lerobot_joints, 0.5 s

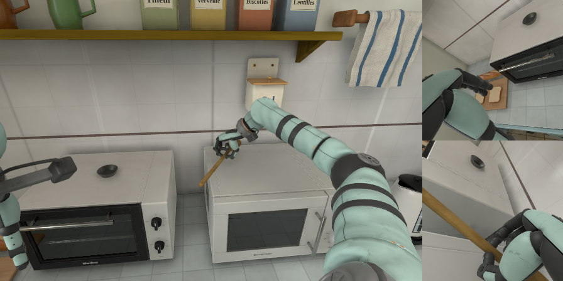R joints 29 84 -15 68 128 -78 -8, 476 -564 71, 5 9 -99, 96 28 7, 1, tips 14 28 89, 16 46 92, 5 38 53. L joints 131 37 -94 105 117 -87 121, 403 -42 192, 0 0 -100, -100 0 0, 81, tips 13 10 103, 18 -89 104, 3 -89 105. Torso joints 409. Camera 61 -70 444, 62 -65 -43, -72 -69 1
{"right_j1.pos": 28.9, "right_j2.pos": 84.3, "right_j3.pos": -14.7, "right_j4.pos": 68.2, "right_j5.pos": 127.9, "right_j6.pos": -77.7, "right_j7.pos": -8.0, "right_grip.pos": 2, "right_thumb_x.pos": 14.2, "right_thumb_y.pos": 27.8, "right_thumb_z.pos": 89.5, "right_index_x.pos": 15.6, "right_index_y.pos": 45.7, "right_index_z.pos": 91.6, "right_middle_x.pos": 5.4, "right_middle_y.pos": 37.7, "right_middle_z.pos": 52.8, "left_j1.pos": 130.7, "left_j2.pos": 37.4, "left_j3.pos": -93.9, "left_j4.pos": 105.4, "left_j5.pos": 117.4, "left_j6.pos": -86.6, "left_j7.pos": 120.8, "left_grip.pos": 100, "left_thumb_x.pos": 12.7, "left_thumb_y.pos": 10.3, "left_thumb_z.pos": 103.3, "left_index_x.pos": 17.8, "left_index_y.pos": -89.0, "left_index_z.pos": 104.3, "left_middle_x.pos": 3.4, "left_middle_y.pos": -89.5, "left_middle_z.pos": 105.3, "t1.pos": 409.3}

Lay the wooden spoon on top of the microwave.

{"right_j1.pos": 25.4, "right_j2.pos": 85.6, "right_j3.pos": -10.7, "right_j4.pos": 51.5, "right_j5.pos": 133.3, "right_j6.pos": -83.7, "right_j7.pos": -17.8, "right_grip.pos": 0, "right_thumb_x.pos": 15.7, "right_thumb_y.pos": 38.0, "right_thumb_z.pos": 84.7, "right_index_x.pos": 18.4, "right_index_y.pos": 34.0, "right_index_z.pos": 83.8, "right_middle_x.pos": 5.4, "right_middle_y.pos": 37.8, "right_middle_z.pos": 52.7, "left_j1.pos": 130.6, "left_j2.pos": 37.5, "left_j3.pos": -93.9, "left_j4.pos": 105.4, "left_j5.pos": 117.3, "left_j6.pos": -86.6, "left_j7.pos": 120.7, "left_grip.pos": 100, "left_thumb_x.pos": 12.7, "left_thumb_y.pos": 10.3, "left_thumb_z.pos": 103.3, "left_index_x.pos": 17.8, "left_index_y.pos": -89.0, "left_index_z.pos": 104.3, "left_middle_x.pos": 3.4, "left_middle_y.pos": -89.5, "left_middle_z.pos": 105.3, "t1.pos": 409.3}
